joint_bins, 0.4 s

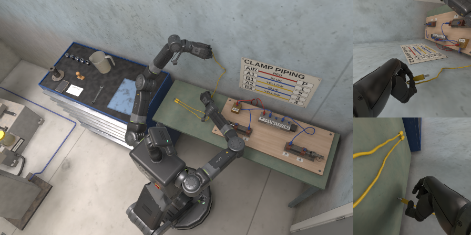R joints 90 12 -96 81 47 -27 -6, 611 131 33, 69 11 -71, 1 99 16, 11, tips 18 28 106, 17 66 108, 7 44 74, -10 40 66, -21 39 60. L joints 127 22 -71 47 105 -74 -74, 643 127 478, 77 0 -64, 0 100 0, 0, tips 17 -39 106, 19 -52 109, 6 -45 62, -10 -43 56, -22 -42 50. Torso joints 234. Base. Camera -91 -534 1594, 25 42 -87, 66 -73 -16

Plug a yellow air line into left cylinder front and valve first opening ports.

131 122 119 108 148 144 112 30 128 128 128 128 128 128 128 128 128 128 128 128 128 128 128 128 128 128 128 128 128 128 0 128 128 128 128 128 128 128 128 128 128 128 128 128 128 128 128 128 128 128
